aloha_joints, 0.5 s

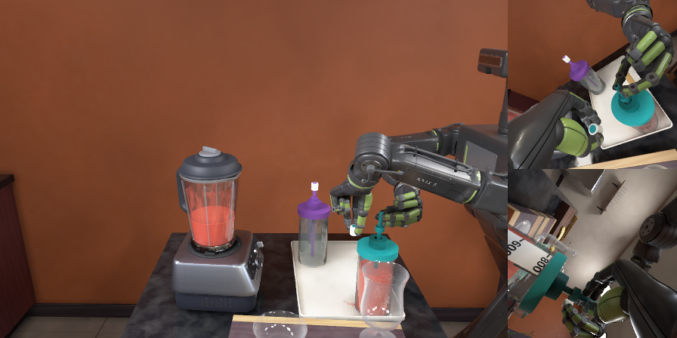R joints 86 2 -94 100 -11 -35 11, 471 262 1177, 90 43 -3, -43 90 6, 4, tips 15 35 125, 24 54 125, 6 55 125, -10 43 56, -22 42 51. L joints 103 44 -83 53 121 -97 -68, 553 305 1178, 0 6 -100, -10 99 6, 12, tips 16 -33 124, 24 -59 125, 7 -61 125, -10 -43 56, -22 -41 51. Torso joints 476. Base. Camera 815 1151 1604, -4 -95 -31, -100 4 -1
[1.798, 0.762, -1.455, 0.927, 2.105, -1.689, -1.182, 0.12, 0.016, -0.033, 0.124, 0.024, -0.059, 0.125, 0.007, -0.061, 0.125, -0.010, -0.043, 0.056, -0.022, -0.041, 0.051, 1.509, 0.038, -1.644, 1.738, -0.195, -0.617, 0.197, 0.05, 0.015, 0.035, 0.125, 0.024, 0.054, 0.125, 0.006, 0.055, 0.125, -0.010, 0.043, 0.056, -0.022, 0.042, 0.051, 0.476, 0.000, 0.000, 0.000]

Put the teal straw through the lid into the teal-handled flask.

[1.799, 0.762, -1.455, 0.926, 2.105, -1.689, -1.182, 0.00, 0.017, -0.043, 0.121, 0.022, -0.054, 0.124, 0.006, -0.055, 0.123, -0.010, -0.042, 0.056, -0.021, -0.041, 0.051, 1.468, 0.039, -1.650, 1.733, -0.238, -0.613, 0.200, 0.00, 0.016, 0.036, 0.124, 0.024, 0.053, 0.125, 0.006, 0.055, 0.125, -0.010, 0.043, 0.056, -0.021, 0.042, 0.051, 0.477, 0.000, 0.000, 0.000]
